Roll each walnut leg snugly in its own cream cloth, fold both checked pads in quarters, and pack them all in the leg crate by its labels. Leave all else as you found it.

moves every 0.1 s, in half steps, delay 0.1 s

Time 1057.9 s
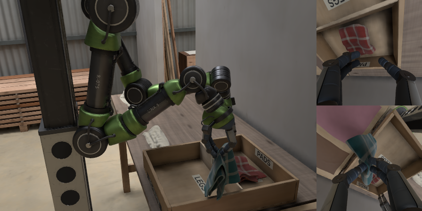C521 R540611437505599509414500550003t500487646i512507648m488507648e446596442 L567632516519596481512517598042t500530646i512471647m488471647e475594537

L487492521510542497500
L486492518510542497500
L488494519508542497500
L486494518506542496500
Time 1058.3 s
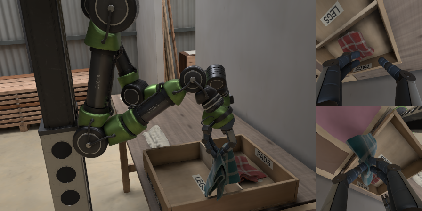C521 R540611437505599509414500550003t500487646i512507648m488507648e446597442 L565630519515597482536512593042t500530646i512471647m488471647e471595539

L486494518504542495500
L486494518504544495500
L486496518504544495500
L486496518504542495500
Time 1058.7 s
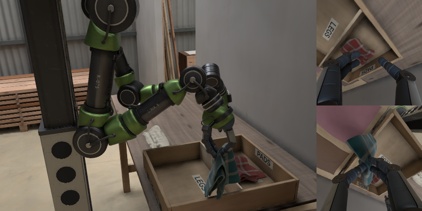C521 R540611437505599509414500550003t500487646i512507648m488507648e446597442 L563629522513597481558508581042t500530646i512471647m488471647e466597541

L487496516504542495500
L485496516504542495500
L485496516504542495500
L485496516504540495500
